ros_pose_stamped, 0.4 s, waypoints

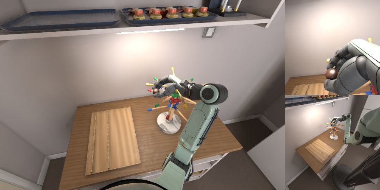R 559 -174 404, 26 71 -66, 96 -25 12, 25, tips 20 34 148, 31 77 150, 8 79 149, -14 52 68. Base. Head -11 43. Camera 111 -16 821, 72 -14 -68, -19 -98 0
pose: {position: {x: 0.5592, y: -0.1744, z: 0.4044}, orientation: {x: -0.705, y: -0.576, z: -0.357, w: 0.209}}
gripper: {position: 0.0248}
thumb: {thumb_x: 0.0198, thumb_y: 0.0344, thumb_z: 0.1485}
index: {index_x: 0.0312, index_y: 0.0774, index_z: 0.1500}
middle: {middle_x: 0.0077, middle_y: 0.0792, middle_z: 0.1494}
ring: {ring_x: -0.0136, ring_y: 0.0516, ring_z: 0.0676}
base: {forward: 0.0000, left: 0.0000, turn_left: 0.000}
head: {pan: -0.191, tilt: 0.752}

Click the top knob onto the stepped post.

pose: {position: {x: 0.6099, y: -0.2999, z: 0.4531}, orientation: {x: -0.779, y: -0.440, z: -0.394, w: 0.210}}
gripper: {position: 0.0097}
thumb: {thumb_x: 0.0220, thumb_y: 0.0495, thumb_z: 0.1444}
index: {index_x: 0.0293, index_y: 0.0686, index_z: 0.1482}
middle: {middle_x: 0.0076, middle_y: 0.0737, middle_z: 0.1474}
ring: {ring_x: -0.0136, ring_y: 0.0516, ring_z: 0.0675}
base: {forward: 0.0001, left: 0.0000, turn_left: 0.000}
